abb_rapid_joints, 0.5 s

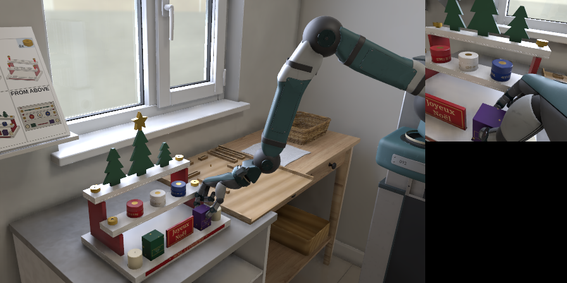R joints 52 58 110 -39 47, 448 -444 873, 56 -1 -83, 4 -100 4, 17, tips 16 24 124, 15 69 125, 7 44 63. Torso joints 740. Base. Camera 1121 218 1439, -68 -64 -35, -69 72 3
MoveAbsJ [52.3,57.9,110.3,-38.5,46.7], vmax, fine, tool0;
g_MoveTo 17.2;
Set_thumb [15.7,24.4,124.2];
Set_index [14.9,69.2,125.1];
Set_middle [6.8,44.2,63.1];
Set_torso [739.8];
Set_base [0.0,0.0,0.0];

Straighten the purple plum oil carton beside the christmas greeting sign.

MoveAbsJ [52.4,57.8,110.4,-38.5,46.6], vmax, fine, tool0;
g_MoveTo 28.4;
Set_thumb [15.9,16.7,124.4];
Set_index [15.0,76.6,125.4];
Set_middle [6.8,44.2,69.0];
Set_base [0.1,0.0,0.0];
